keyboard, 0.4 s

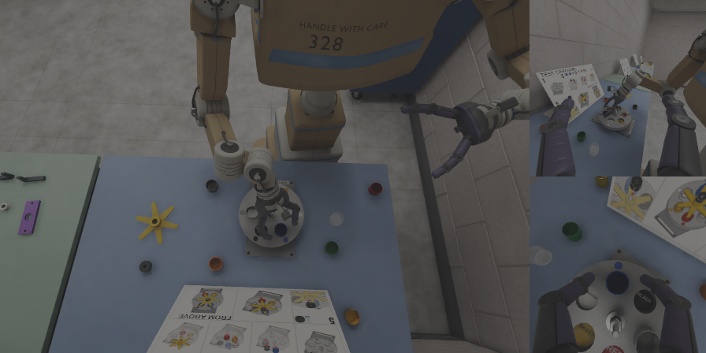R 48 748 119, 26 83 -49, -87 -2 -49, 67, tips 0 -42 146, 0 41 147. L 331 481 260, -94 7 -33, -34 -17 93, 126, tips 0 75 146, 0 -74 147. Base. Camera 1630, 0 94 35, 100 0 0

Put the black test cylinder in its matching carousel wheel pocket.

R> a49 r41 w8 k6 j4 z3 index 0 -1 0
